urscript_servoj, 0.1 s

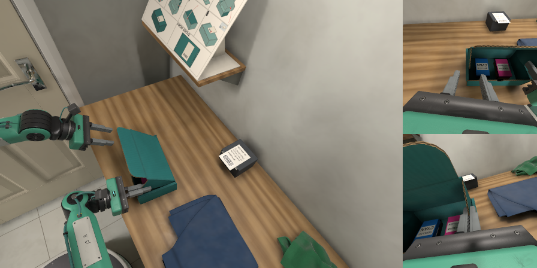R joints 31 -3 -93 73 -44 -97 108, 512 92 104, 95 -25 -19, -27 -96 -4, 2. L joints -19 36 -5 121 28 -41 -1, 494 314 162, 76 -24 -60, -36 -93 -9, 45. Torso joints 831. Base. Camera 427 -172 803, 45 39 -81, 77 -62 13
servoj([0.5454, -0.0497, -1.6315, 1.2754, -0.7725, -1.6982, 1.8810]) # right
rq_move(250) # right
servoj([-0.3256, 0.6325, -0.0830, 2.1037, 0.4828, -0.7235, -0.0166]) # left
rq_move(152) # left
set_torso([0.831])
set_base([0.000, 0.000, 0.0000])

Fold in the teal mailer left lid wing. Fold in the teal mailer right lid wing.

servoj([0.5454, -0.0494, -1.6313, 1.2730, -0.7746, -1.6987, 1.8847]) # right
rq_move(255) # right
servoj([-0.2773, 0.8642, -0.1332, 2.1448, 0.6554, -0.8102, -0.1104]) # left
rq_move(131) # left
set_base([0.000, 0.000, -0.0003])
